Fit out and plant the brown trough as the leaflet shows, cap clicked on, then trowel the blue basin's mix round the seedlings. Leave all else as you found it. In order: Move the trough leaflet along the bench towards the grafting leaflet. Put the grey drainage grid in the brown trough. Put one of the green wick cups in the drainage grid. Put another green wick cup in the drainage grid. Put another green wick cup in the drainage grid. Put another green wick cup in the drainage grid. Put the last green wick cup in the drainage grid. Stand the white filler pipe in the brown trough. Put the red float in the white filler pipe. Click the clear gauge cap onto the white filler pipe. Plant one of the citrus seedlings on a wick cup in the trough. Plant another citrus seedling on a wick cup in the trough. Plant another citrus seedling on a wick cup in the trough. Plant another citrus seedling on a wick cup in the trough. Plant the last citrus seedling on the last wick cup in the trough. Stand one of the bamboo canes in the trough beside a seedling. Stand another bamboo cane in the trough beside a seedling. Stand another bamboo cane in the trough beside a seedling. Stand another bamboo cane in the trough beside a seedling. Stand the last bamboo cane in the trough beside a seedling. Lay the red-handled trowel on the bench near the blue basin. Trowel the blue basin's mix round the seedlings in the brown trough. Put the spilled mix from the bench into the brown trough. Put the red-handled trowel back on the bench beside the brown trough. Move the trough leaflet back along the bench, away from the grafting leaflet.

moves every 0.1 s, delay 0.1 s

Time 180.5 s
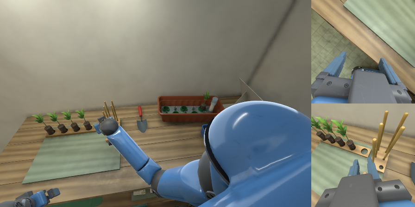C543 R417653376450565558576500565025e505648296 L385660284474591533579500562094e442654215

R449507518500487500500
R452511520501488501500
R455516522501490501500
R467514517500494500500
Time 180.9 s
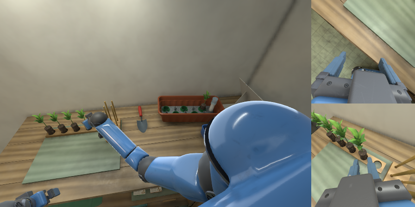C543 R394657385440564548563500578025e492639306 L385660284474591533579500562094e442654215

R486506508
R498501502500499501500
R501500500
hold
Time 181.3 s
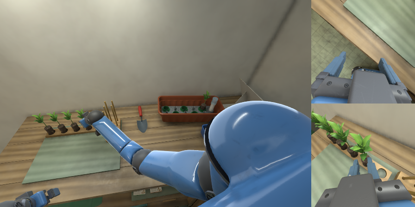C543 R388660388438564545560501580025e486633311 L385660284474591533579500562094e442654214

hold
hold
hold
R500500500
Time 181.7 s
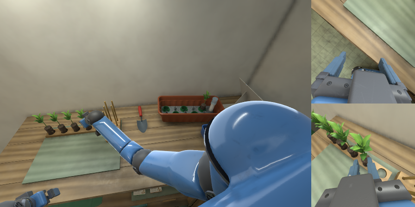C543 R388660388438564545560501580025e486633311 L385660284474591533579500562094e442654214

R500500500
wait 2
R495507506500504499500
R491514511500508499500
R490514511501507500500
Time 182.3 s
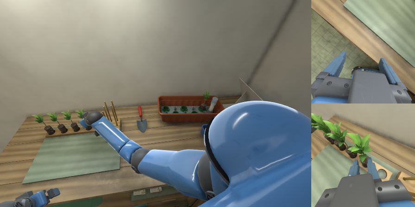C543 R386663390441565548563500578025e485632312 L385660284474590533579500562094e441654215

R490512509
R490511508500501500500
R492509508
R495505505
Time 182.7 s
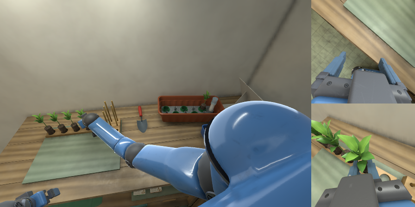C543 R382668394443564551567500575025e479626315 L385660284474591533579500562094e442654215

hold
hold
R501500499500500500497
hold
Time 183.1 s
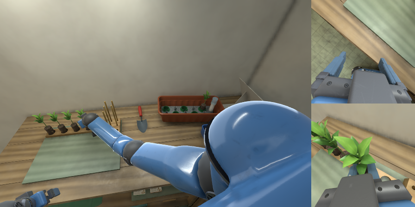C543 R381669395443564551567500575025e478623316 L385660284474591533579500562094e442654215

hold
R500500500500500500497
hold
R500499500500500500497
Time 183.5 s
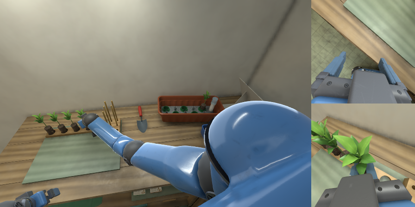C543 R381669395443564551567500575019e478624316 L385660284474591533579500562094e442654214

hold
R500499500500500500497
hold
R500500499500500500497
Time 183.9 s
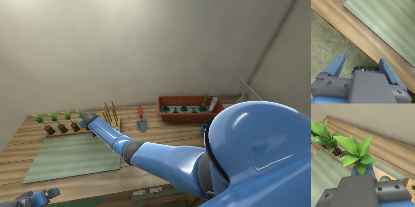C543 R381669395443564551567500575013e478624316 L385660284474591533579500562094e442654215

hold
R500500500500500500497
hold
R501500500500500500497
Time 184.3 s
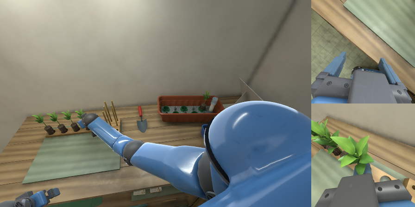C543 R381669395443564551567500575004e478624316 L385660284474591533579500562094e442654215

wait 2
R500500500
hold
R500500500500500500507
hold
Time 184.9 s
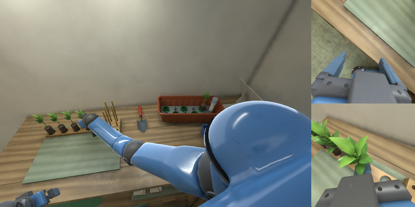C543 R381669395443564551567500575002e478624316 L385660284474591533579500562094e442654215

hold
hold
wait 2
R500487500
R501475500
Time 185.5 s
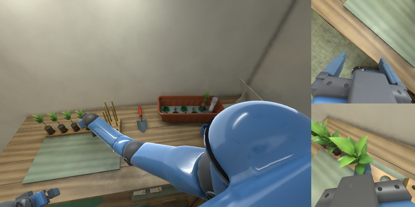C543 R381669395443564551567500575003e478624316 L385660284474591533579500562094e442654215

R507468496
R516467491500501500500
R529471485500502500500
R540476480501503501500
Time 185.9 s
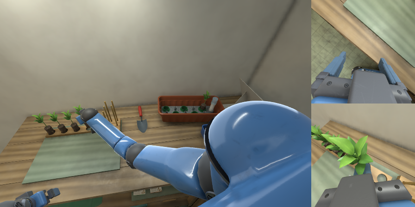C543 R385657393443565551567500574003e481628314 L385660284474591533579500562094e442654214

R546481477501504501500
R547485477500505500500
R548488479500505500500
R550492482500506500500
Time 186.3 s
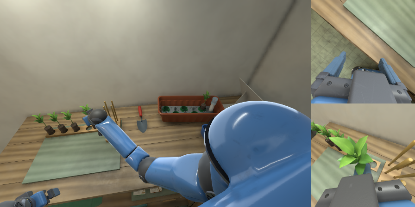C543 R404648383446564555571500570003e494640305 L385660284474591533579500562094e441654215

R552496487500507500500
R554499494500507500500
R555499502500508500500
R555499508500508499500
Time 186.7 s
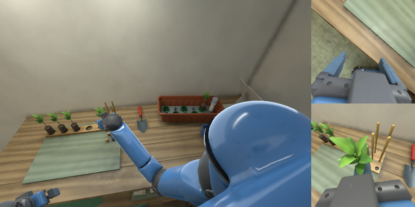C543 R427645377451563560577500563003e507648296 L385660284474591533579500562094e442654215

R554497512500507499500
R554496515500507500500
R554495517500508500500
R553494517499508499500
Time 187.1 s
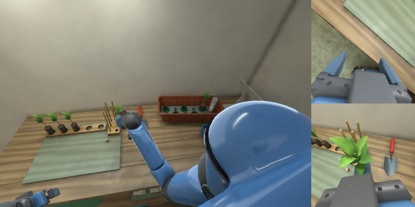C543 R451644382458564565584500555003e517651292 L385660284474591533579500562094e442654215

R552493518500507499500
R552493520500507500500
R552493520500508500500
R551493520500508499500
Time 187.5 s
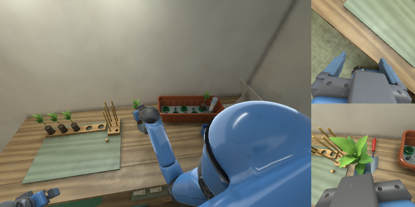C543 R474641390465564568589500545003e523652293 L385660284474591533579500562094e442654215

R551494521500507500500
R551495521500507500500
R551497521500508499500
R551498522501508499500
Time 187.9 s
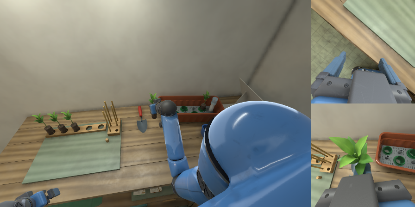C543 R497639399473565571594500535003e527652296 L385660284474591533579500562094e442654215

R550499524501508500500
R549499525500508500500
R547500527500507500500
R546502530500507500500
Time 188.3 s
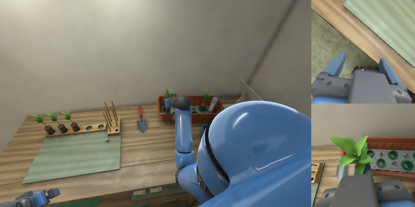C543 R520638409482564574597500524003e531650303 L385660284474591533579500562094e442654215

R543505532500507500500
R541510534500507499500
R537515536500506499500
R533520536500506500500
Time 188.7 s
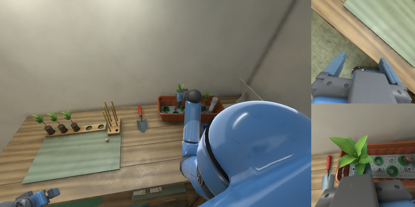C543 R540641423489565576599500514003e537646312 L385660284474591533579500562094e442654214

R529528533501505500500
R523532527501504500500
R512521515
hold
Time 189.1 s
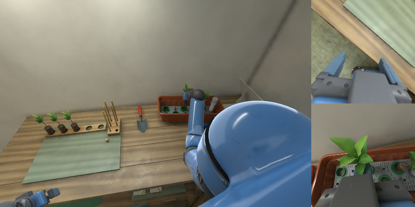C543 R553653438495564576600500507003e541642319 L385660284474591533579500562094e442654214

hold
hold
hold
hold
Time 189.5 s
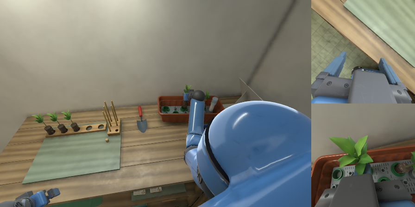C543 R554655439495564577600500506003e541642320 L385660284474591533579500562094e442654215

R500507499500500501500
R500513498500501502500
R500515499
R499515500
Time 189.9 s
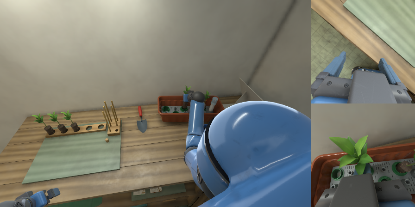C543 R554658439495564576600501506003e541642319 L385660284474591533579500562094e442654214

R499516499
R500516499
R501515500
R500514500
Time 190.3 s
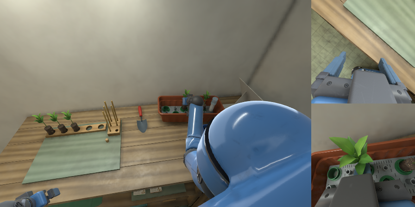C543 R553665439495564577600502505003e541643317 L385660284474591533579500562094e442654214

R500508499
hold
hold
hold
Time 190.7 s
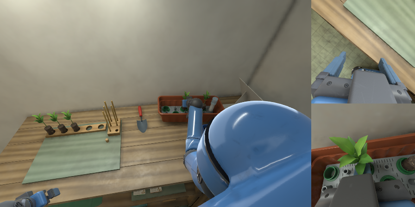C543 R554669439495564577600502505003e541644316 L385660284474591533579500562094e442654215

R500500500499500500519
hold
hold
hold
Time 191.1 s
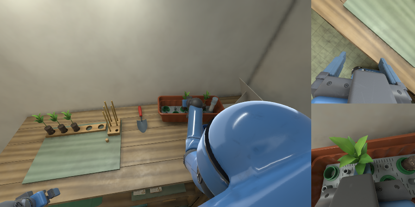C543 R554669439495565576600502505005e541644317 L385660284474591533579500562094e442654215

R500500500
hold
R500498498
R501489488
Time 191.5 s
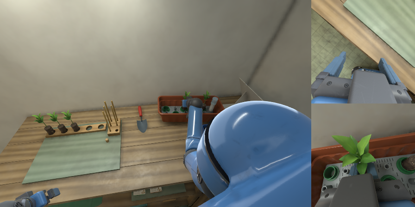C543 R554669439495565576600502505022e541644317 L385660284474591533579500562094e442654214

R501480476
R496475467500498500500
R488475464500497500503
R472478470500495500500
